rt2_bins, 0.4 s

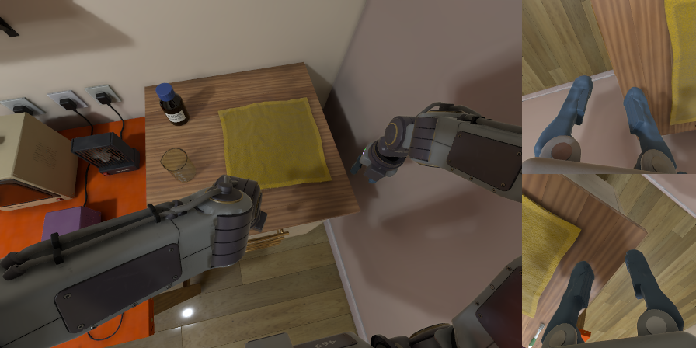R 369 -308 273, 0 0 -100, -68 -73 0, 32. L 305 6 305, 0 0 -100, 84 -55 0, 32. Base. Camera 216 -12 786, 37 -8 -93, -20 -98 0

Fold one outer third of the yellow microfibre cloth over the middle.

0 115 128 111 128 128 86 142 115 117 102 129 128 186 142 128 128 128
